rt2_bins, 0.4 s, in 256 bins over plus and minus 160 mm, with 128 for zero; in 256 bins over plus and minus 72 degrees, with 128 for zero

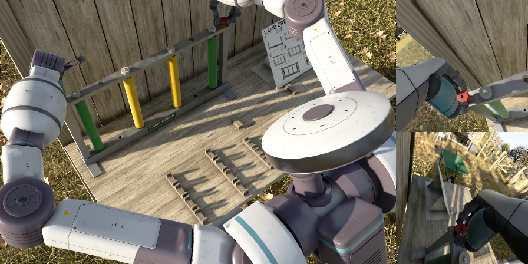R 892 -364 405, 0 0 -100, -54 -84 0, 23, tips 20 31 153, 33 77 155, 7 74 154. L 898 357 407, 0 1 -100, -98 -19 0, 26, tips 20 -34 153, 34 -81 154, 9 -79 154. Base. Camera -99 435 1326, 51 -33 -80, -58 -81 -4

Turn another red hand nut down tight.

0 128 128 128 128 128 128 237 128 128 128 128 128 128 128 128 128 129 127 128 129 128 72 231 128 128 128 128 128 128 128 128 128 128 128 128
